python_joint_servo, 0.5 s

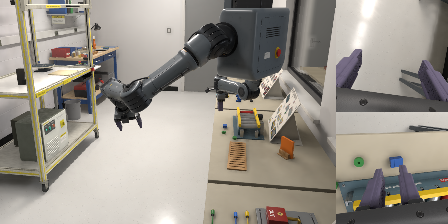R joints 15 9 23 75 39 -82 75, 464 -540 997, 9 -18 -98, 66 -73 20, 26. L joints 37 44 -46 83 -65 -10 -126, 529 214 1070, 19 -50 -85, -80 -58 16, 94. Torso joints 687. Base. Camera -636 1269 1657, 62 -72 -31, -76 -65 0
right.servo_j([0.259, 0.157, 0.409, 1.317, 0.673, -1.423, 1.308])
right.gripper.move(0.026)
left.servo_j([0.648, 0.767, -0.797, 1.454, -1.133, -0.178, -2.203])
left.gripper.move(0.094)
torso.move(0.687)
base.move(0.000, 0.000, 0.000)

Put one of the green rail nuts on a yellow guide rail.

right.servo_j([0.217, 0.080, 0.503, 1.306, 0.809, -1.517, 1.283])
left.servo_j([0.648, 0.766, -0.797, 1.454, -1.132, -0.178, -2.203])
